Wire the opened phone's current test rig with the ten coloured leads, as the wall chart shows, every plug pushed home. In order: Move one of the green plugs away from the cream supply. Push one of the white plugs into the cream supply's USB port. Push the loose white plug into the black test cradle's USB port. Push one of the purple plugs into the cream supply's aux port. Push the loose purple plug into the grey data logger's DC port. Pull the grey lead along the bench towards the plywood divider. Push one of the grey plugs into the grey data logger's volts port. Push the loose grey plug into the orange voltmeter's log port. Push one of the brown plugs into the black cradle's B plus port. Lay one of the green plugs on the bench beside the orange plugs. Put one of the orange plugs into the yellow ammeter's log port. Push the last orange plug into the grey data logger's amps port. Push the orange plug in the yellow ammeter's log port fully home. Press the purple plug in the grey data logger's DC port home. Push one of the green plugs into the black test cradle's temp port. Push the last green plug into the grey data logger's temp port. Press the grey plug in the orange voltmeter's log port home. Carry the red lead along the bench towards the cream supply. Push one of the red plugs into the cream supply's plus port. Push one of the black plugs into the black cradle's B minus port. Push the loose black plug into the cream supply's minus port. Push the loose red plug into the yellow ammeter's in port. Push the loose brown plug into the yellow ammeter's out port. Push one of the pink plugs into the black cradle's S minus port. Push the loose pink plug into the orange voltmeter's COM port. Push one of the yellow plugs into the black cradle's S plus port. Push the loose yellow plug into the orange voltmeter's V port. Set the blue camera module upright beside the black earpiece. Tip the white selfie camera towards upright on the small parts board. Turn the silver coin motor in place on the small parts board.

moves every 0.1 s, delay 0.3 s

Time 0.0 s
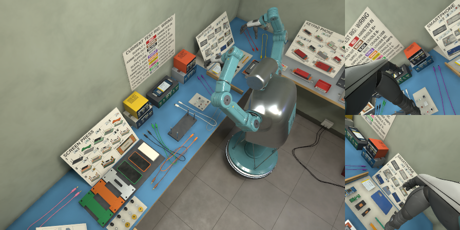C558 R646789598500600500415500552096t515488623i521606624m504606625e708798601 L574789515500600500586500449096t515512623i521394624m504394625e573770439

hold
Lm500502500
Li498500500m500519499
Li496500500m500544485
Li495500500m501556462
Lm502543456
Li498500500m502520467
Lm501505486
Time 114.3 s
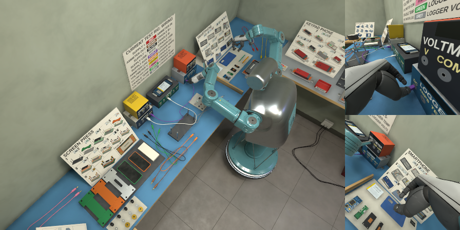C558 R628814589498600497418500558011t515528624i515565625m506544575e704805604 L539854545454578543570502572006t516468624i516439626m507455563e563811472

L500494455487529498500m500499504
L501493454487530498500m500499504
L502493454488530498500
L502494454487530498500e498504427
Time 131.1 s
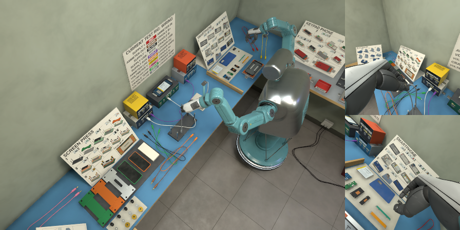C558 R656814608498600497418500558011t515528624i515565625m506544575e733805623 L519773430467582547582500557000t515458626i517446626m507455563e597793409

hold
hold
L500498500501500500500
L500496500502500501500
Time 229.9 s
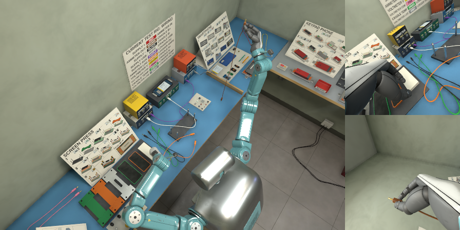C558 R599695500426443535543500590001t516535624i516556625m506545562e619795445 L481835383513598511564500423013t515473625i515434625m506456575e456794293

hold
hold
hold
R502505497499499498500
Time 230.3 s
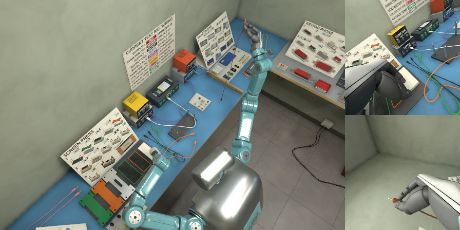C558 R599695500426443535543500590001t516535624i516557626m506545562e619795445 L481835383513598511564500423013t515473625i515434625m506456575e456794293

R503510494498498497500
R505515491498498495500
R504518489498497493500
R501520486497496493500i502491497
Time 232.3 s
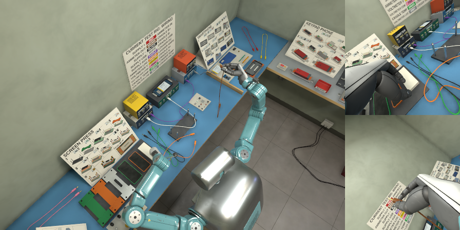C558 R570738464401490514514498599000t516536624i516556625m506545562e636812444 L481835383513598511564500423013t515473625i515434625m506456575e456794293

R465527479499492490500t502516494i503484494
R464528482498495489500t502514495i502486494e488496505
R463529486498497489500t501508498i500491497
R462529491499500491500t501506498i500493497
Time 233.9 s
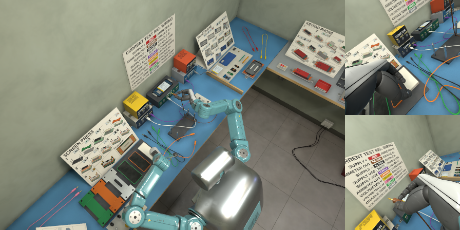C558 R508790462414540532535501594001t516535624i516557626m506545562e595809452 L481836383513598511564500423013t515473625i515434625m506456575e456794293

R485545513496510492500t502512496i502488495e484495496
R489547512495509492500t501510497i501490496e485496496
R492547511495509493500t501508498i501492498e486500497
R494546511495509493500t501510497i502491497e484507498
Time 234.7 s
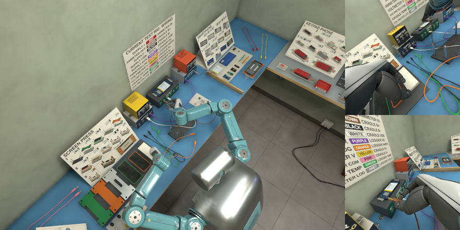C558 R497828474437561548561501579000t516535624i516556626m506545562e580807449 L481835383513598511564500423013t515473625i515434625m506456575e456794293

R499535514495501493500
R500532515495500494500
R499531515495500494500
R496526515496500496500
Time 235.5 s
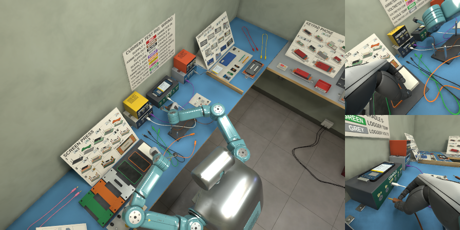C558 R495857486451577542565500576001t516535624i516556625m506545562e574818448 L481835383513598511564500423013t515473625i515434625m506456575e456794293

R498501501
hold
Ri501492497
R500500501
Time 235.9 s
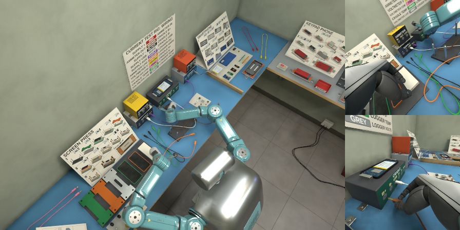C558 R492859488451577541565500576001t516535624i516557626m506545562e571819447 L481835383513598511564500423013t515473625i515434625m506456575e456794293

R498499504499502498500
R496499506497503496500
R495499505
R497499503499501499500
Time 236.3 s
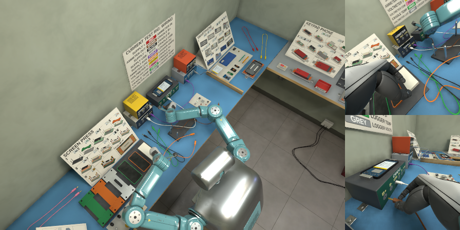C558 R492859489453578542566500575001t516535624i516557625m506545563e570819447 L481835383513598511564500423013t515473625i515434625m506456575e456794293

R498499503
R497500503
R496500503
R496500502
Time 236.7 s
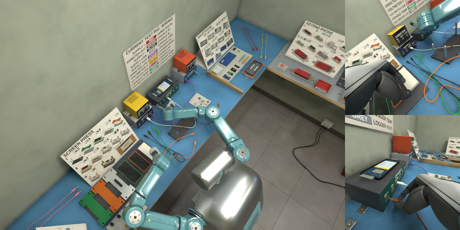C558 R491858491456580541567500574001t516535624i516557625m506545563e567819445 L481835383513598511564500423013t515473625i515434625m506456575e456794293

hold
hold
hold
R500502501502498502500
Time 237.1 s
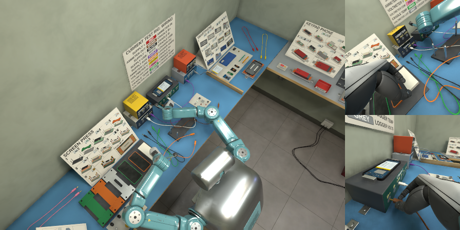C558 R489858491456580540567500574001t515535624i516557625m506545563e565819444 L481835383513598511564500423013t515473625i515434625m506456575e456794293

R499503500504497504500
R498502501503498504500t502508497
R497500501501499502500t503510497i502490497
R497500502t503512496i502488496
R497500502t503513496i503486495
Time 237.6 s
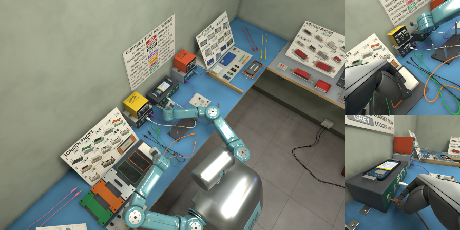C558 R489859491452577542565500576001t515535624i516557625m506545563e568819446 L481835383513598511564500423013t515473625i515434625m506456575e456794293

R497500502t503515495i503484494
Rt503516494i503482493
hold
Rt502516494
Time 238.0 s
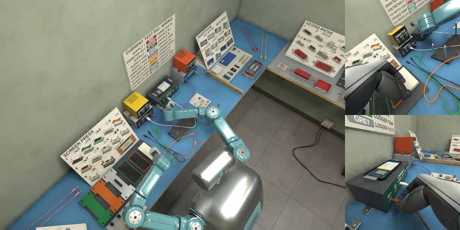C558 R489859492451576542565500576000t516536624i517557626m506545562e567820446 L481835383513598511564500423013t515473625i515434625m506456575e456794293

Rt502519493i503480491
R497500501t503524490i504475488
R495500503
R492500503t503525489i501474487
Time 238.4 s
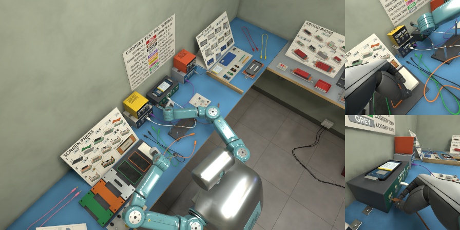C558 R488859492451576542565500576000t516536624i516556626m506545562e567820445 L481835383513598511564500423013t515473625i515434625m506456575e456794293

R492501504t505525489
R491502505
R491501505
hold
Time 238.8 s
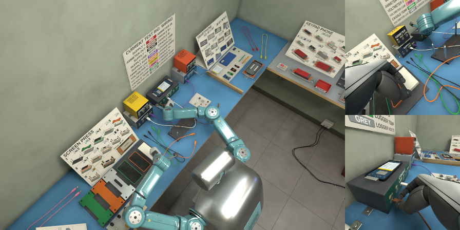C558 R488859493451577542565500576000t514537623i517556625m506545562e566820445 L482835382513598511564500423013t515473625i515434625m506456575e456794293

R495502502
hold
hold
R499501501t504513496i502486495 L492503503502497499500t501499500i500501500
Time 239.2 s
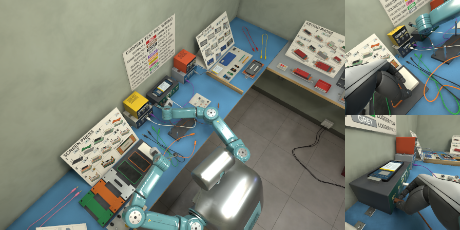C558 R486859494451577542565500576000t513537623i517556625m506545562e564820444 L482835382513598511564500423013t515473625i515434625m506456575e456794293

R503501499t500499500i500499500 L484506505504493497500
R503501499i500501500 L473510508508487496500
R503500500t499499500i500501500 L466512510511481494500
R505495497t499499499i500502499 L459515511513478493500
R509488493500499499500t500498499i500503499 L456516512515476493500
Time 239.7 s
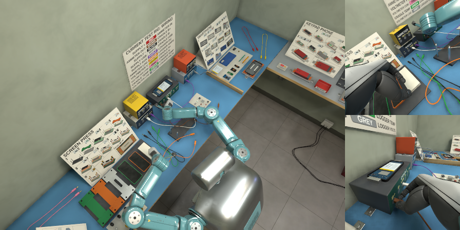C558 R487859493451576542565500576002t514534624i516557626m506545562e566820445 L475837385515597519571502430011t515472625i515435625m506456575e454797291

R515481488500495497500t500494500i499507500m500499504 L455517513515476493500
R521478484500491495500t501495501 L456517514515476493500
R525477481500486493500m500499508 L458516513514477493500e497516506
R528479478500482491500m500500505 L463514512513479494500
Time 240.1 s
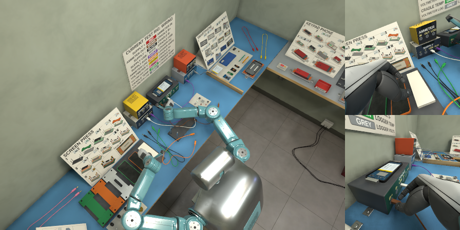C558 R491854490451577541563499578006t514532623i516561625m506545563e571817447 L457844391515589543591505458011t515472625i515435625m506456575e451806289

R533477475500477489500t501500500m500500503 L472510509510484496500
R536475472500474487500m500500502 L481507506507489497500
R538474470500473486500m500500502 L491503503504494499500
R538474470500472485500e549488499 L497501501
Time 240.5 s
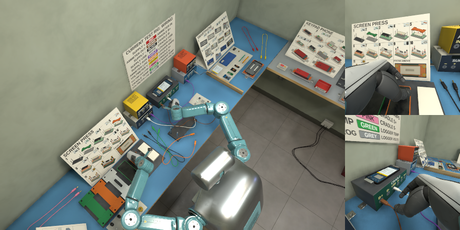C558 R501846482452582531545493589011t514528624i516565626m506544570e588811451 L443849396508580560599501485011t515472625i515435625m506456575e450812292

R537474470500472486500m500500502e546490496
R537474470500472486500m500500502
R537474470501472486500
R537474470501472486500m500500502
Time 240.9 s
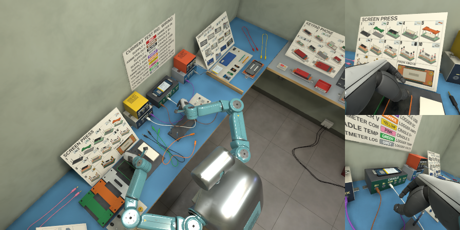C558 R519834468461591513500486599011t515529624i516565626m507544572e608807451 L439850397505576564600500493011t515472625i515435625m506456575e450813292

R536474469500472485500
R536474469500472485500
R534475471500473487500
R530478474500476488500
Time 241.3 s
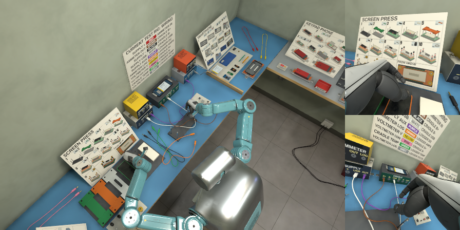C558 R533825456475597503464488593011t515529624i516565626m507544574e622806448 L439850397505576564600500492011t515472625i515435625m506456575e450813292

R523483480500482491500
R515489487499488494500
R507494494499494496500
R502498498
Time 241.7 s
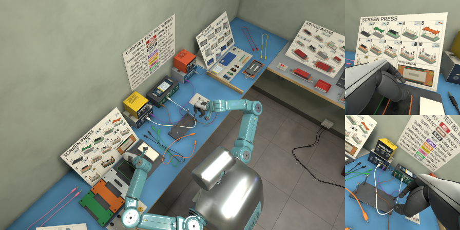C558 R547816444493600499433496574011t515529624i516565626m507544575e628805446 L439850397505576564600500492011t515472625i515435625m506456575e450813292

hold
R500500500
B500499499
B497493489
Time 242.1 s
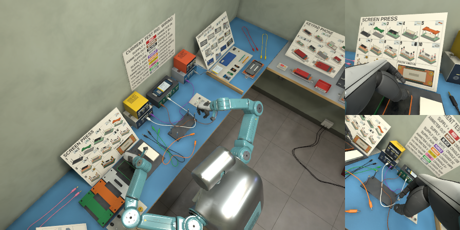C558 R550814442498600497427500568011t515529624i516565626m507544575e628804446 L439850397505576564600500492011t515472625i515435625m506456575e450813292

B491483472
B485473455
B482468447
B483469449
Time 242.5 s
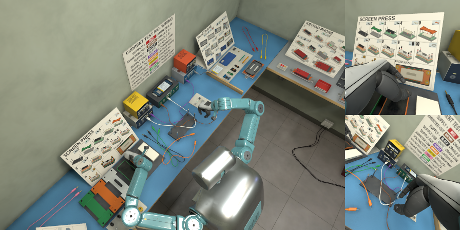C558 R558814444498600498430500571011t515529624i516565626m507544575e636804446 L445850404508576564599500489011t515472625i515435625m506456575e453813299

B487476461
B493488480
hold
hold
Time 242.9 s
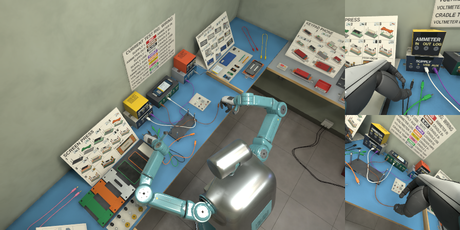C558 R593814454497600498441500581011t515529624i516565626m507544575e670804443 L476850430516577562597500474011t515472625i515435625m506456575e467813325

hold
hold
hold
hold
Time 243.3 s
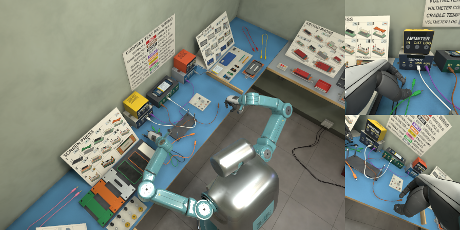C558 R594814453497600498442500581011t515529624i516565626m507544575e671804442 L477850431517576562596500474011t515472625i515435625m506456575e468813326

L502506507500499500500t500498500i500501500
L504512515500498500500t500494499i501505499m500500498
L506520523500497500500t500498500i500501500m500500499
L506524527500497500500
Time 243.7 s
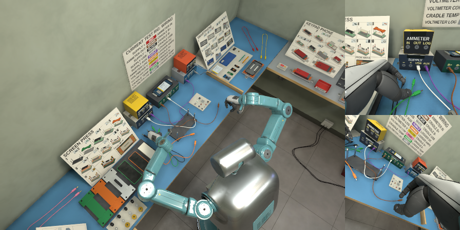C558 R594814453497600498442500581011t515529624i516565626m507544575e671804442 L477851432517576562597500474011t515472625i515435625m506456575e468813327

L506524524500498500500m500500501
L504521517500498500500t500501500
L502517510
L501514505
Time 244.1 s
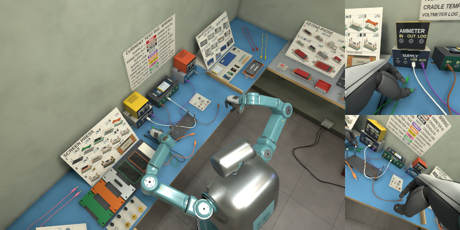C558 R594814453497600498442500581011t515529624i516565626m507544575e672804442 L480861443514577563598500478008t515469625i515436625m506456574e472818338

L499509498
L498505492
L498502493
hold
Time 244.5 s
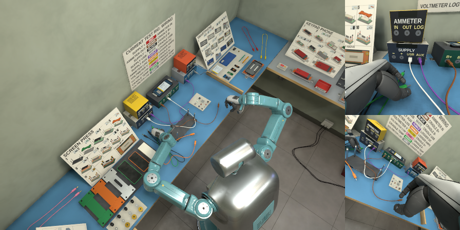C558 R594814453497600498442500581011t515529624i516565626m507544575e672804442 L480866444514577563598500479008t515470625i515436625m506456574e474822341

hold
Lt499497500i500502500
Lt499495500i500505500
hold
Lt499494500i500505500
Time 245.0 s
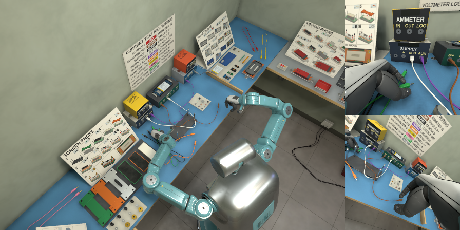C558 R594814453497600498442500581011t515529624i516565626m507544575e672804442 L479866443514577563598500479008t516469625i515436625m506456574e473822339

Lt499495500i501505500
Lt499494500i501505500
Lt499495498i501505498
L500501500t500488495i502511495m500500497
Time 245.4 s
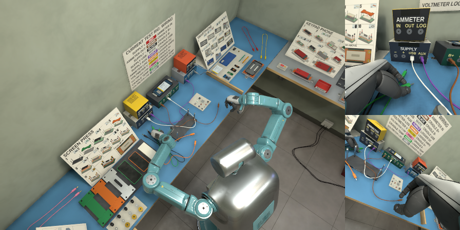C558 R594814453497600498442500581011t515529624i516565626m507544575e672804442 L479866443514577563598500479001t516465625i516441626m506456574e473822339

Lt501482492i503517492
Lt500487495i502512496m500500497
Lt500492497i501507498m500500497
Lm500500497
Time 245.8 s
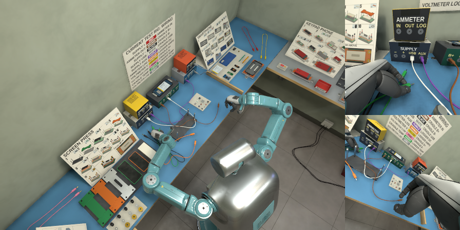C558 R594814453497600498442500581011t515529624i516565626m507544575e672804442 L479866443514577563598500479000t517463624i516443625m506456572e473822339

Lm500500497
Lm500500497
L500499500
L500494498500501500500m500500497
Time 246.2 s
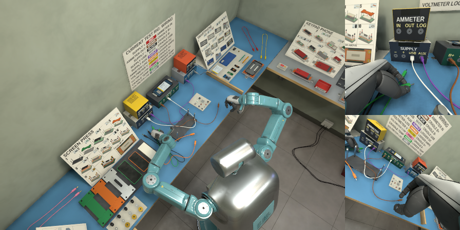C558 R594814453497600498442500581011t515529624i516565626m507544575e672804442 L479866443514577563598500479000t516463624i516442625m507456568e473822339

L500487495500502500500
L500480492500504500500t500493498m500500497
L503476489500506500500
L507471484500508500500
L511468480500510500500m500499498e493481477
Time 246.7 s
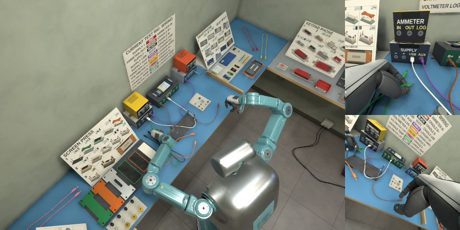C558 R594814453497600498442500581011t515529624i516565626m507544575e672804442 L479863441515577562597500477000t516463624i516442625m507456565e472819336

L514465477500512500500t501491498i501509497e493480473
L517466476500513500500e495482474
L522471476500515500500t501490497i501511496
L527478476500517500500t501488496i502512496
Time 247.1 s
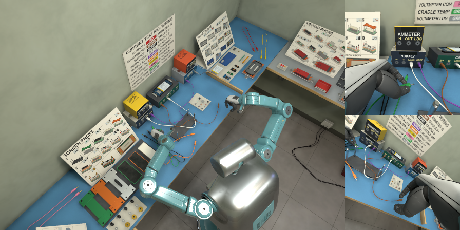C558 R594814453497600498442500581011t515529624i516565626m507544575e672804442 L483850434522577560594500465000t516464624i516442625m507455563e468812327

L533490478499519500500t501486495i502514495
L537500482499521499500t502484494i503516494
L540508485500522499500t502483494i503518493
L540512487500521500500
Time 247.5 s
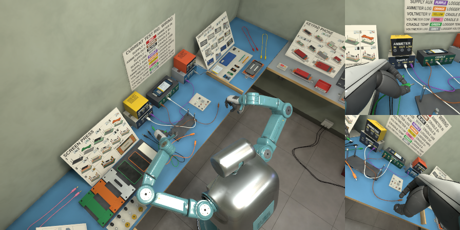C558 R594814453497600498442500581011t515529624i516565626m507544575e672804442 L494839423535576554583501445000t516463624i516442625m507455562e467808317

L538516489500520500500t502486495i503515494e499505499
L536520492500519499500t501488496i502513495
L529525497500516499500t501490496i502511496
L522530503499512500500t501491497i501509497
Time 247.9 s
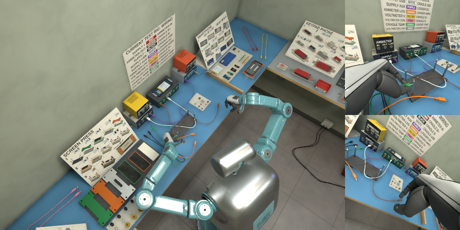C558 R594814453497600498442500581011t515529624i516565626m507544575e672804442 L513844416551577539560501420000t516463624i516442625m507455562e466811314

L515531507500509500500t501493498i501507498
L511529508500506500500
L507525505500504500500
L504519503i501508497
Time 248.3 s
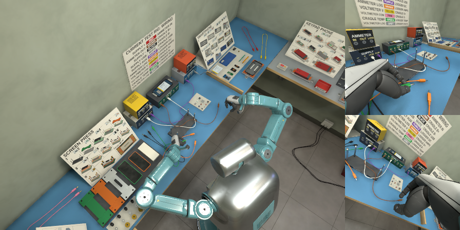C558 R594814453497600498442500581011t515529624i516565626m507544575e672804442 L523854416557577529545500411000t516463624i516442625m507455562e466817319

L501515501
L500512500
L500507500
hold
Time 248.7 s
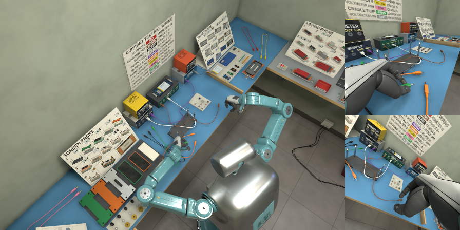C558 R594814453497600498442500581011t515529624i516565626m507544575e672804442 L525863418559577526540500408000t516464624i516442625m507455562e466822322

hold
hold
hold
hold
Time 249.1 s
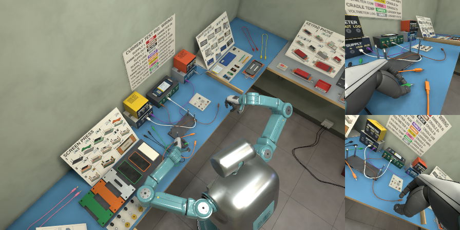C558 R594814453497600498442500581011t515529624i516565626m507544575e672804442 L525866418559577526540500408000t516464624i516442625m507455562e466824322

hold
L499499500
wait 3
Lt501496499i501504499
Lt499500500i500501500
Lt500501500i500499500
Lt500502500i500498500
